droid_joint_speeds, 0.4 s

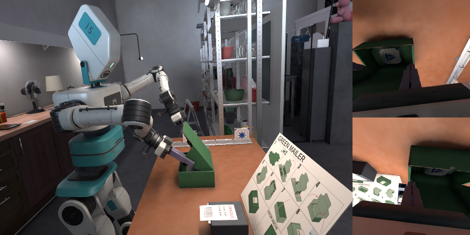R joints 96 20 -122 127 26 -88 124, 489 -74 117, 81 0 -59, 2 100 3, 2. L joints 117 34 -121 120 76 -64 92, 479 135 151, 41 0 -91, -7 100 -3, 2. Torso joints 365. Base. Camera 550 -1011 552, -11 97 -23, 99 10 -8

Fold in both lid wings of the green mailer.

[-0.01, -0.02, -0.01, 0.00, -0.02, -0.04, 0.02, 1.00, 0.00, 0.01, 0.00, 0.02, -0.02, 0.00, 0.02, 0.84, 0.000, 0.000, 0.000, 0.000]
